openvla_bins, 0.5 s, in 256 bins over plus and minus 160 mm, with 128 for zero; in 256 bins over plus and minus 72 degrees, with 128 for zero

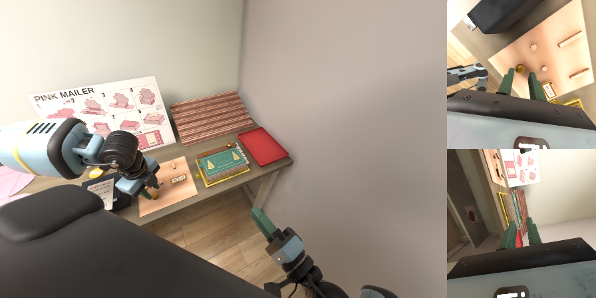R 89 180 413, -56 -60 57, -1 -68 -73, 22. L -244 142 507, 0 67 74, 35 -69 63, 30. Base. Head 22 47. Camera 515, 0 -68 -73

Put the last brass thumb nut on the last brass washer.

128 128 128 128 128 128 50 129 144 144 128 128 128 70 128 128 128 128 128
